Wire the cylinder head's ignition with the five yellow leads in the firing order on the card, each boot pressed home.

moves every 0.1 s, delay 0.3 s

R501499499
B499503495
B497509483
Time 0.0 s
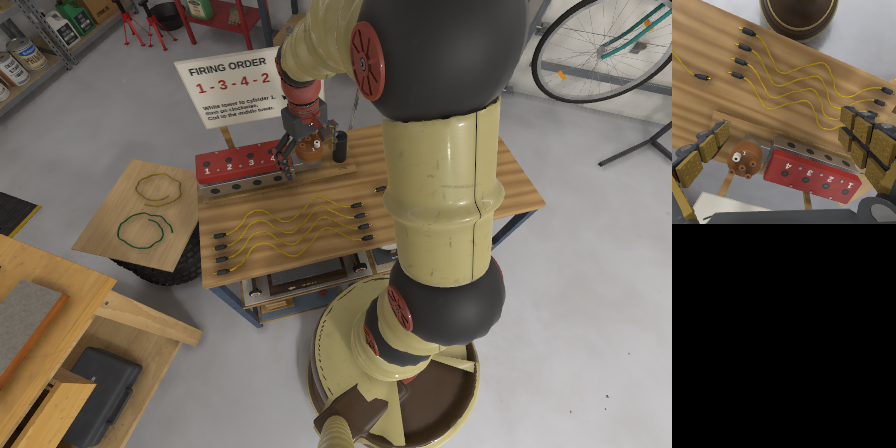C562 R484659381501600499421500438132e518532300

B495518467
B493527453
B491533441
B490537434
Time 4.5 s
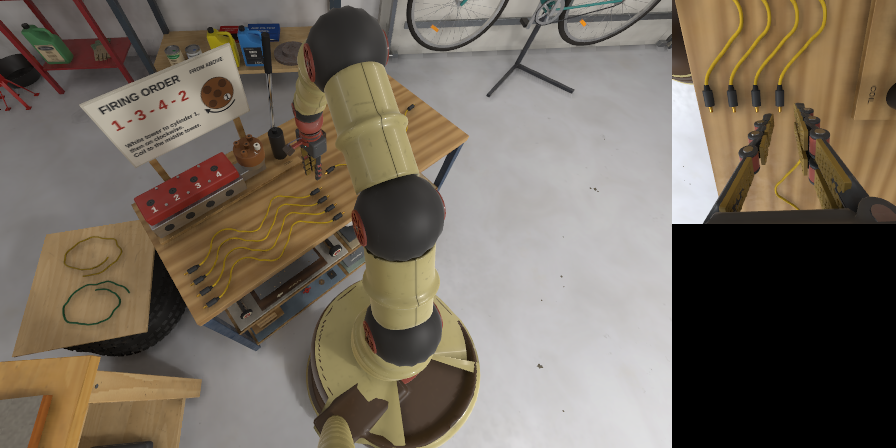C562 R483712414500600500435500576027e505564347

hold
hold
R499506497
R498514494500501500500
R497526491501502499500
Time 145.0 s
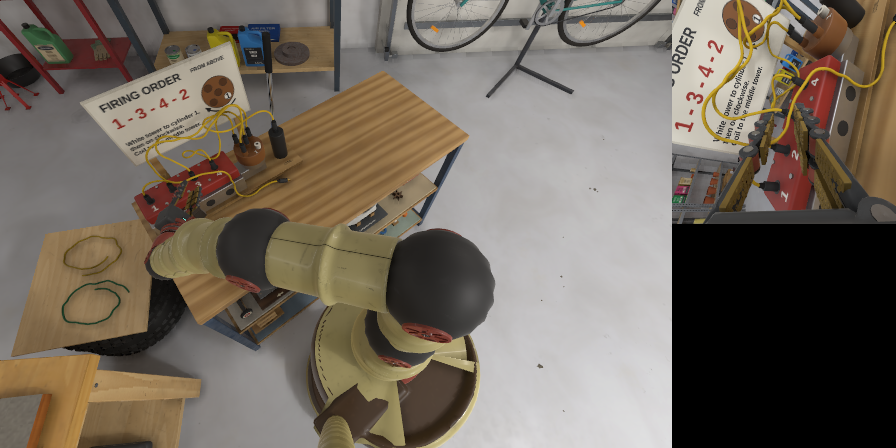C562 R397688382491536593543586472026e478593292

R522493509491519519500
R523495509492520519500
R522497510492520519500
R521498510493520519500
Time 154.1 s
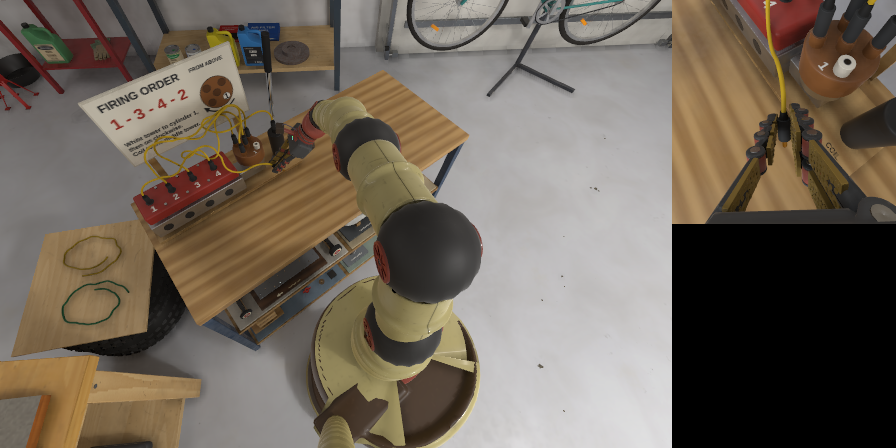C562 R450708420432573501495494600015e517598333

R497467499501520522500
R494466503503521521500
R489468508506521519500
R481479516508522517500
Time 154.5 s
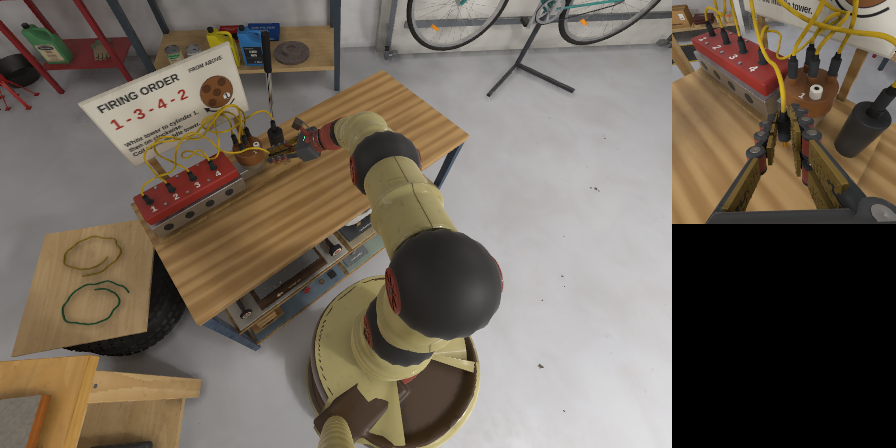C562 R450695419414547521524499597015e521594324

R475491523509523515500
R474502525509522510500
R478505522507518506500
R485505514504511503500
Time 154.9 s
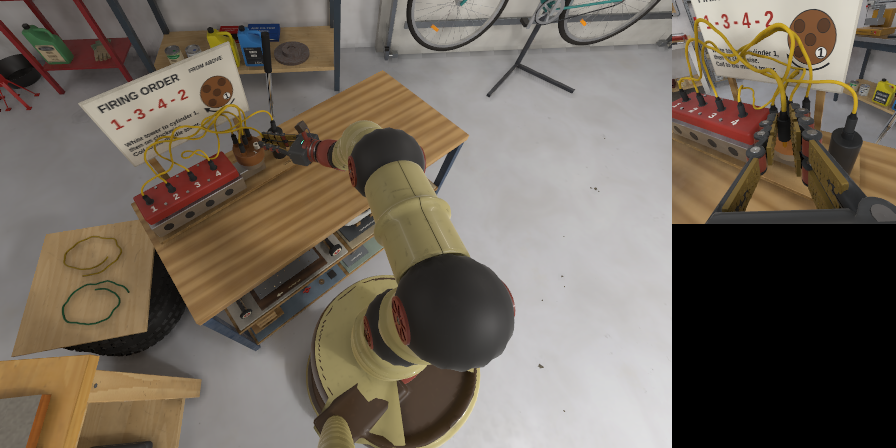C562 R443684426417521551553501585015e515592323

R491503507
hold
R499499500
hold
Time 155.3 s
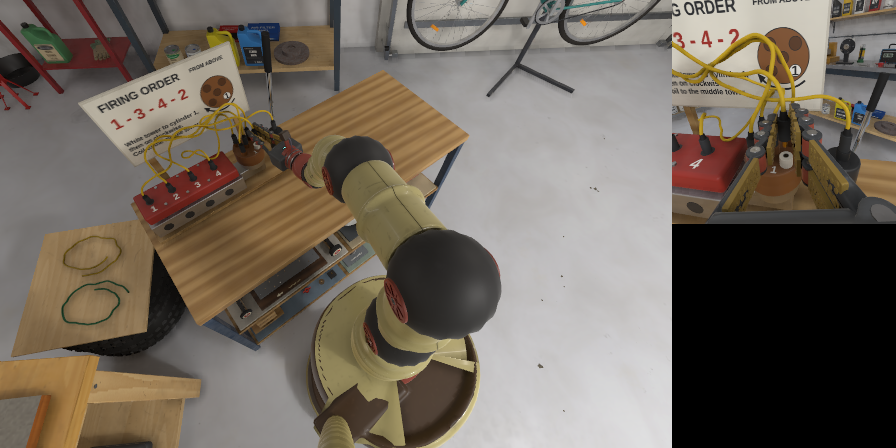C562 R435686434428509569569499572015e509598325

hold
hold
hold
R501501499e497503506
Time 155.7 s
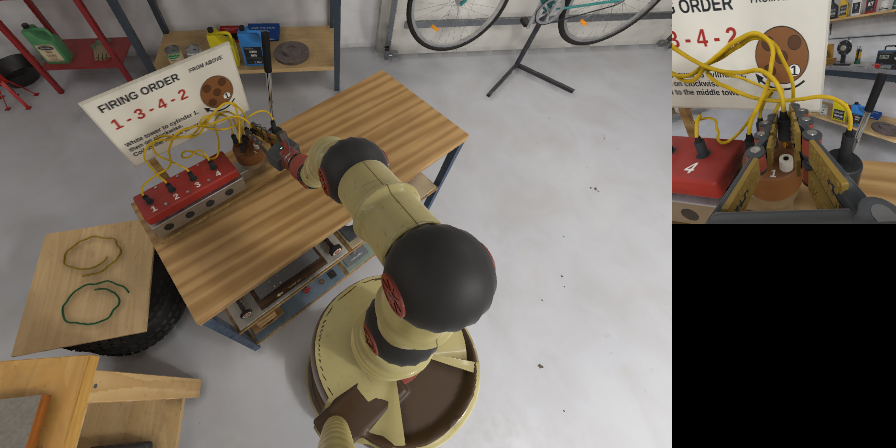C562 R435687435428509569569499572015e508598325

R501505500
R501508500
R501509500
R501508499
R500507499
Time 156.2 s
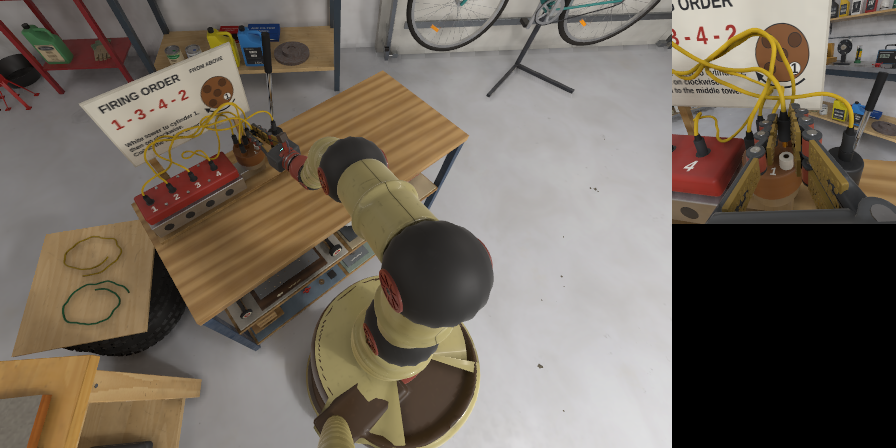C562 R435689435428509569569499572015e508600327

R500506499
R500503499
R501502499
hold
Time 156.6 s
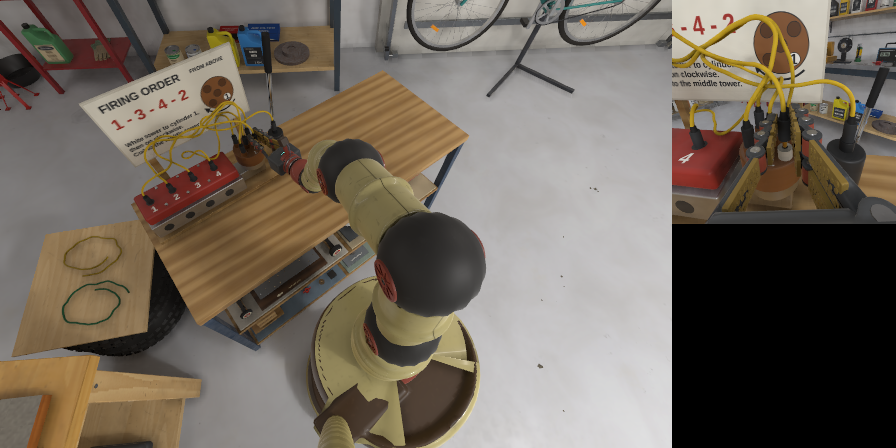C562 R435693435428509569569499572015e507603329

hold
R501503498
R501507498e496505507
R501511498
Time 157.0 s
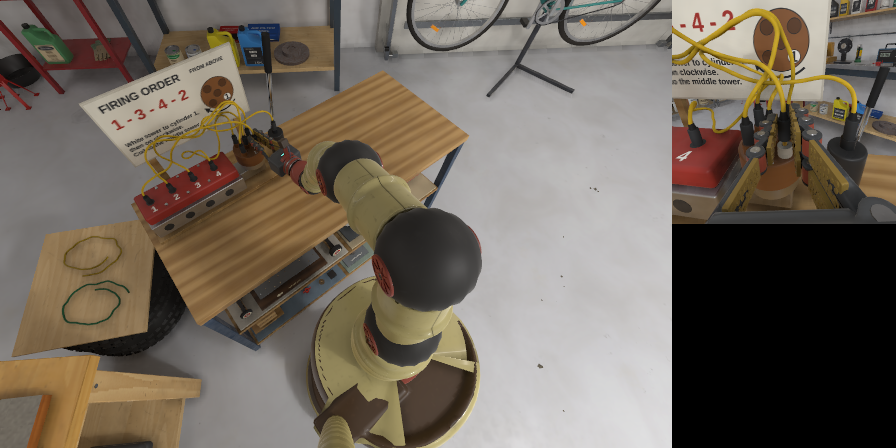C562 R434694435428509569569498572015e507604329

R502512498
R502514498
R503516497
R504515496
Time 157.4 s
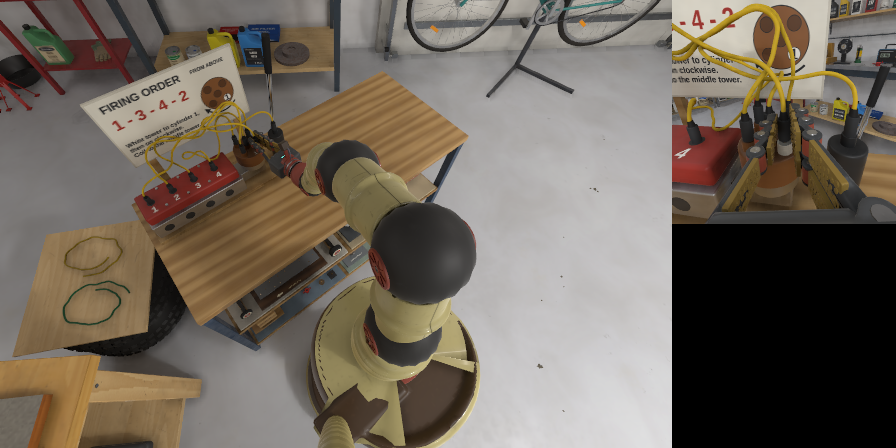C562 R434696436428507569569498572015e506606332

hold
R504507496
R503502497
R502499497
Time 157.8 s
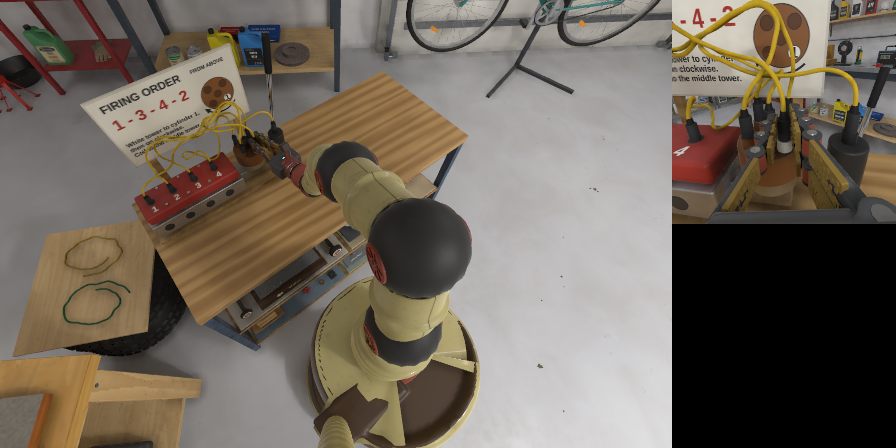C562 R434697436428507569569498572015e506607333

R502497497
R502496497
hold
hold
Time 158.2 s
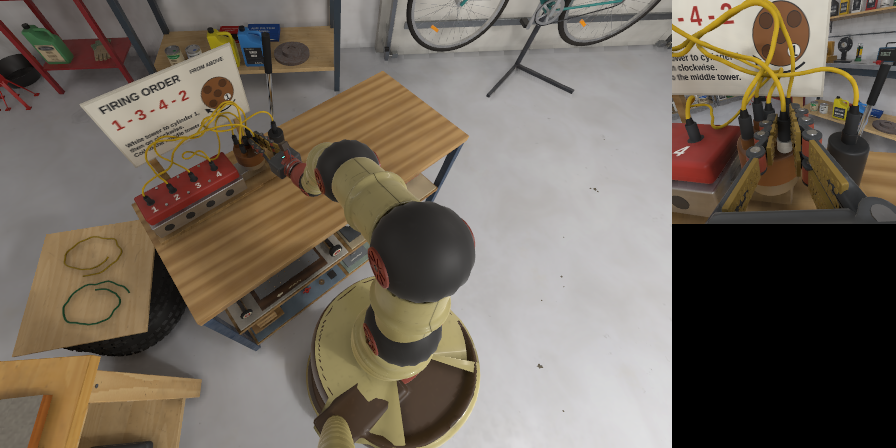C562 R435697435428509569569499572015e507605330

R503496497500500500511
hold
hold
hold
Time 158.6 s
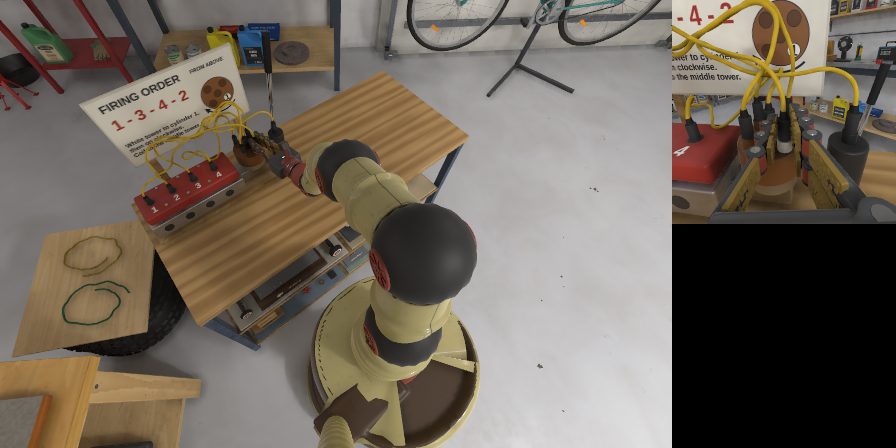C562 R435697434428509569569499572015e507605330

hold
hold
R502499498
R507496492
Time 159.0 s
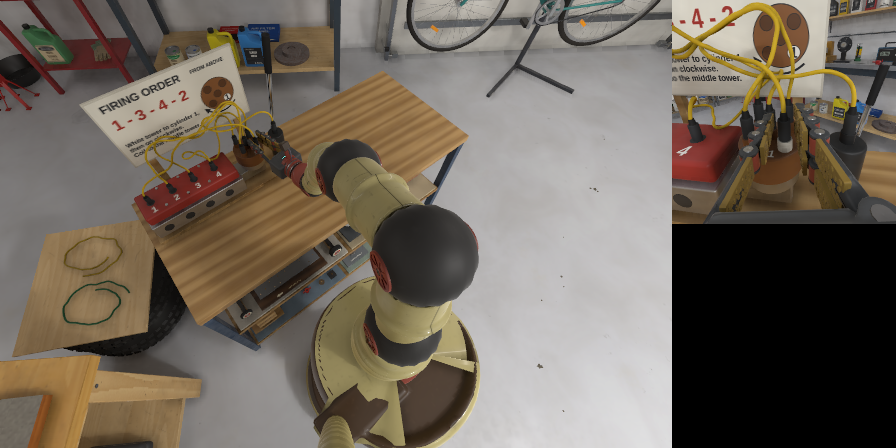C562 R435696435428509569569499572026e507605330

R515493485
R522490477
R526490473500500500540
R527492471
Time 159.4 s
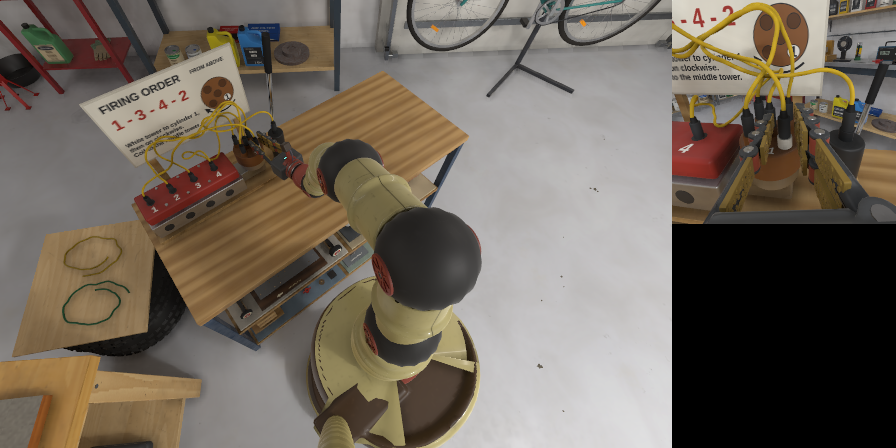C562 R439695430429509569570499572026e509602328

R525493471
R524493470
R521494473
R516495480
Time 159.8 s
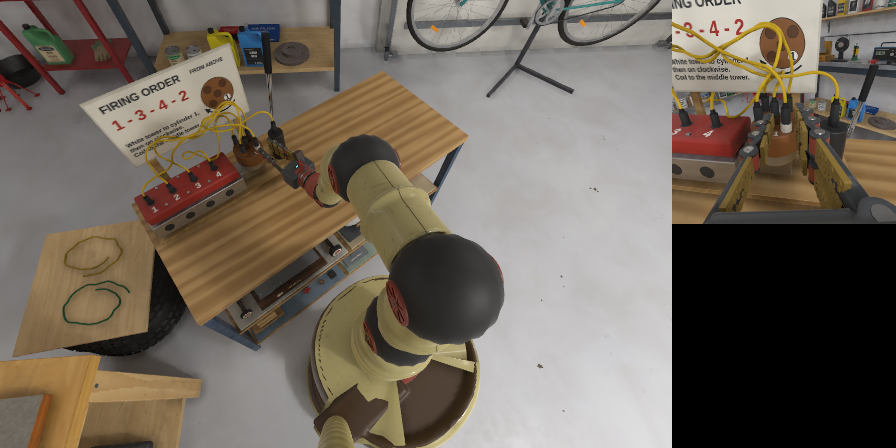C562 R450692418429510570570499572027e513594323

R509497488
hold
R501498499
Re490489534
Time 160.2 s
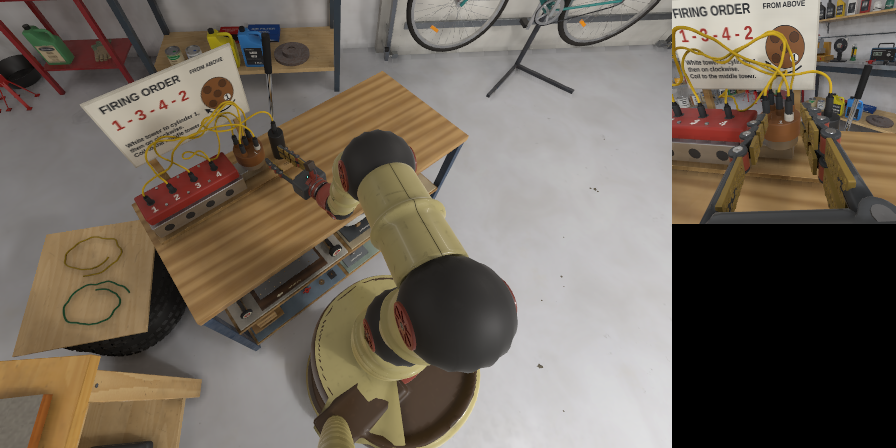C562 R456691411429510569570499572056e516589321

R501498499
Re491492529
hold
hold
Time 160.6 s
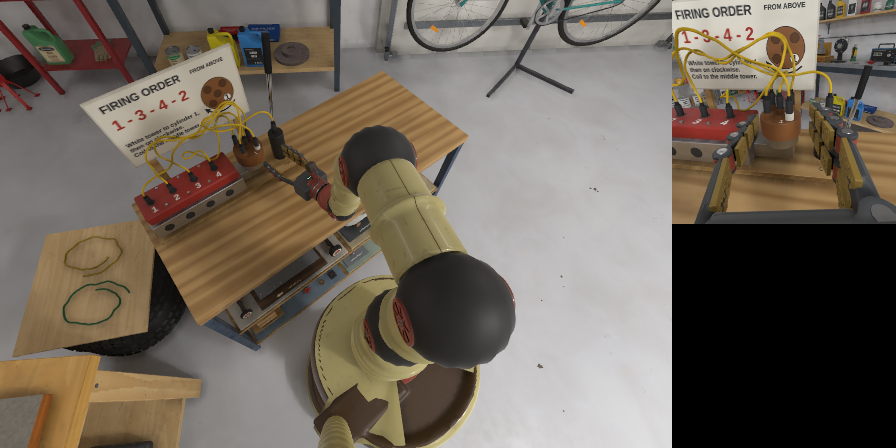C562 R456691411429510569570499572066e516588322

hold
hold
hold
hold
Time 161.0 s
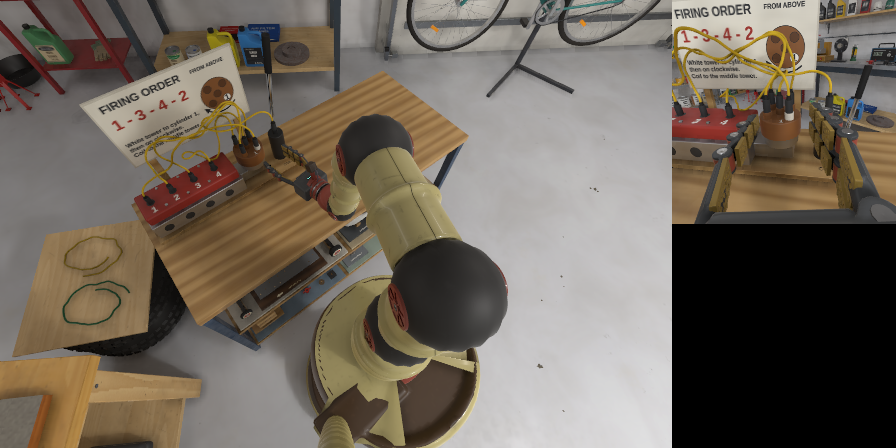C562 R456691411429509569570499572066e515587325

hold
hold
hold
hold
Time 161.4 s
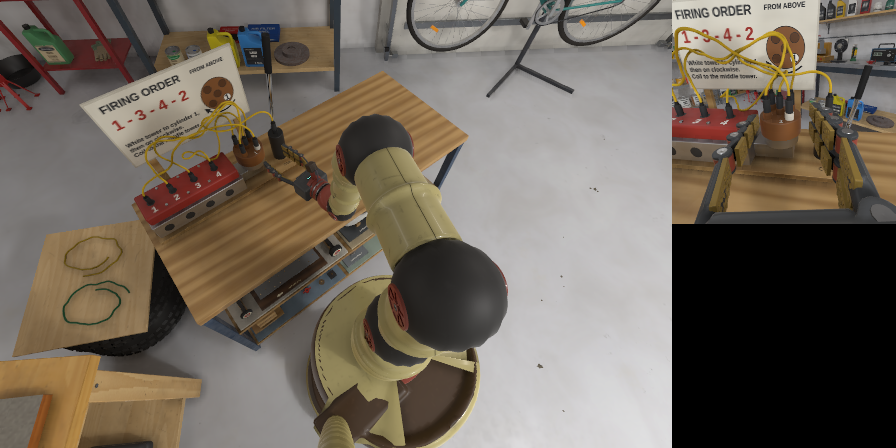C562 R456691411428509569569499572066e515587325

hold
hold
hold
hold
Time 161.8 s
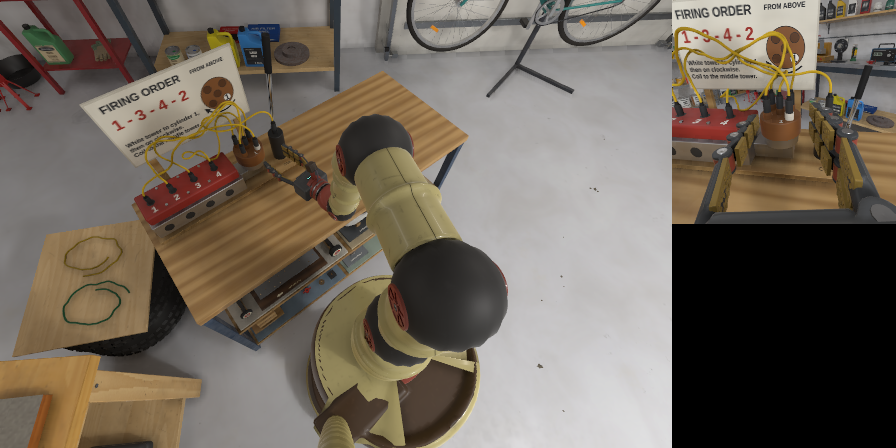C562 R456691411428509569569499572066e515587325

done
